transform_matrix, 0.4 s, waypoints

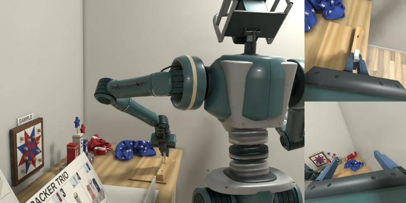R 573 -163 366, 61 79 -7, 78 -62 -10, 110. L 455 156 87, 51 -25 -82, -42 -91 2, 12. Base. Camera -960 571 582, 96 -23 -17, -23 -97 3
right matrix: 0.121 0.781 0.613 0.573 -0.006 -0.617 0.787 -0.163 0.993 -0.099 -0.070 0.366; gripper: 0.110
left matrix: 0.752 -0.418 0.510 0.455 -0.333 -0.908 -0.254 0.156 0.569 0.021 -0.822 0.087; gripper: 0.012
base: 0.000 0.000 0.000

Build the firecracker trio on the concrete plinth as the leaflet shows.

left matrix: 0.751 -0.419 0.510 0.456 -0.334 -0.908 -0.254 0.166 0.570 0.021 -0.822 0.129; gripper: 0.007
